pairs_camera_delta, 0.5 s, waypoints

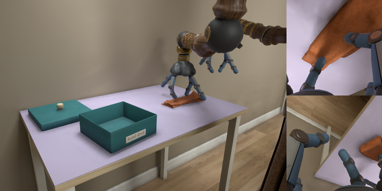R 435 -153 1237, -2 95 31, -92 11 -38, 36, tips 0 -28 179, 146 0 158, 0 28 179, -146 0 157. L 201 -6 1110, -2 95 30, 80 -16 58, 66, tips 0 43 179, 146 0 157, 0 -42 179, -146 0 157. Base. Camera 374, 1 -95 -30

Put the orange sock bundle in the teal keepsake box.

R: position x=+0 y=+0 z=+0 grip=-1 thumb thumb_x=+0 thumb_y=+0 thumb_z=+0 index index_x=-1 index_y=+0 index_z=+0 middle middle_x=+0 middle_y=+0 middle_z=+0 ring ring_x=+0 ring_y=+0 ring_z=+0 | L: position x=+1 y=+28 z=+10 rotation rx=+0.4 ry=+0.5 rz=+0.1 grip=+1 index index_x=+1 index_y=+0 index_z=+0 middle middle_x=+0 middle_y=+0 middle_z=+0 ring ring_x=+0 ring_y=+0 ring_z=+0 | base forward=+0 left=+0 turn_left=+0.0
